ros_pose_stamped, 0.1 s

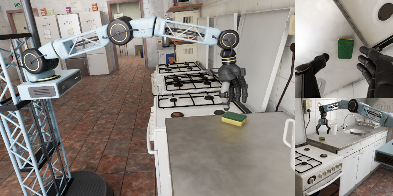R 1016 -199 103, 10 -9 -99, 68 73 0, 89, tips 0 -58 175, 30 55 178, 0 55 178, -30 55 178. Camera 689 -1080 467, -6 94 -34, 100 4 -8
pose: {position: {x: 1.0161, y: -0.1994, z: 0.1028}, orientation: {x: 0.366, y: 0.928, z: -0.024, w: 0.063}}
gripper: {position: 0.0892}
thumb: {thumb_x: 0.0000, thumb_y: -0.0575, thumb_z: 0.1755}
index: {index_x: 0.0303, index_y: 0.0550, index_z: 0.1780}
middle: {middle_x: 0.0000, middle_y: 0.0550, middle_z: 0.1780}
ring: {ring_x: -0.0303, ring_y: 0.0550, ring_z: 0.1780}

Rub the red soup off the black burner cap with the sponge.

pose: {position: {x: 1.0160, y: -0.2000, z: 0.1031}, orientation: {x: 0.365, y: 0.928, z: -0.023, w: 0.064}}
gripper: {position: 0.0900}
thumb: {thumb_x: 0.0000, thumb_y: -0.0577, thumb_z: 0.1754}
index: {index_x: 0.0303, index_y: 0.0548, index_z: 0.1780}
middle: {middle_x: 0.0000, middle_y: 0.0548, middle_z: 0.1780}
ring: {ring_x: -0.0303, ring_y: 0.0548, ring_z: 0.1780}
